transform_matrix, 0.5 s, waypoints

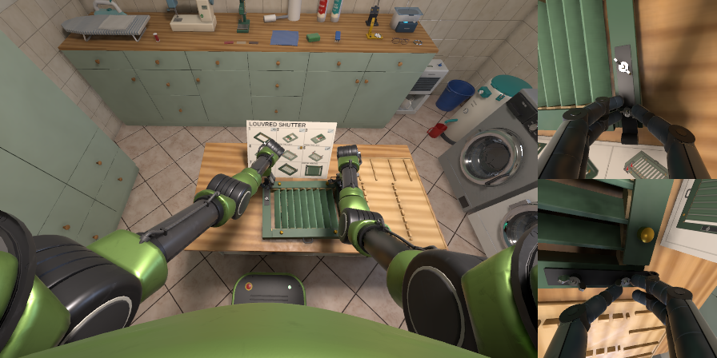R 586 -354 67, 24 -13 -96, 94 27 20, 11, tips 0 -15 146, 12 14 147, -12 13 146. L 571 23 66, -23 -17 -96, 15 97 -21, 11, tips 0 15 146, 12 -13 147, -12 -14 147. Base. Camera 101 -1 965, 49 1 -87, 2 -100 0
right matrix: -0.234 0.941 0.244 0.586 0.953 0.272 -0.135 -0.354 -0.193 0.201 -0.960 0.067; gripper: 0.011; thumb: 0.000 -0.015 0.146; index: 0.012 0.014 0.147; middle: -0.012 0.013 0.146
left matrix: -0.961 0.153 -0.230 0.571 0.195 0.966 -0.170 0.023 0.196 -0.208 -0.958 0.066; gripper: 0.011; thumb: 0.000 0.015 0.146; index: 0.012 -0.013 0.147; middle: -0.012 -0.014 0.147
base: 0.000 0.000 0.000

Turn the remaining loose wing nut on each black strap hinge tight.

right matrix: 0.152 0.973 0.171 0.584 0.969 -0.113 -0.218 -0.354 -0.193 0.199 -0.961 0.067; gripper: 0.009; thumb: 0.000 -0.013 0.145; index: 0.012 0.013 0.147
left matrix: -0.813 0.515 -0.271 0.573 0.551 0.831 -0.071 0.024 0.189 -0.207 -0.960 0.066; gripper: 0.012; middle: -0.012 -0.013 0.146
